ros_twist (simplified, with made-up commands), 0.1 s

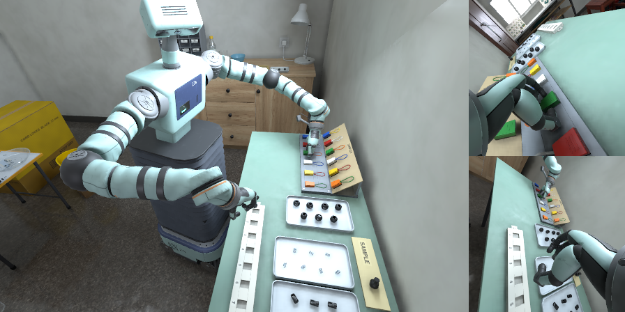R 504 -356 162, 0 0 -100, 49 87 0, 16, tips 14 20 91, 14 60 92, 6 37 63. L 586 155 14, -11 -7 -99, -27 96 -4, 17, tips 14 -18 90, 14 -59 92, 5 -37 57. Base. Camera 688 -729 688, -37 69 -62, 90 43 -6

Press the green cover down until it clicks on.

right_twist: {linear: {x: 0.000, y: 0.000, z: 0.000}, angular: {x: 0.00, y: 0.00, z: 0.00}}
right_gripper: {position: 0.016}
right_thumb: {thumb_x: 0.000, thumb_y: 0.000, thumb_z: 0.000}
right_index: {index_x: 0.000, index_y: 0.000, index_z: 0.000}
right_middle: {middle_x: 0.000, middle_y: 0.000, middle_z: 0.000}
left_twist: {linear: {x: 0.001, y: 0.001, z: 0.016}, angular: {x: 0.00, y: 0.00, z: 0.00}}
left_gripper: {position: 0.017}
left_thumb: {thumb_x: 0.000, thumb_y: 0.000, thumb_z: 0.000}
left_index: {index_x: 0.000, index_y: 0.000, index_z: 0.000}
left_middle: {middle_x: 0.000, middle_y: 0.006, middle_z: 0.014}
cmd_vel: {linear: {x: 0.000, y: 0.000}, angular: {z: 0.00}}
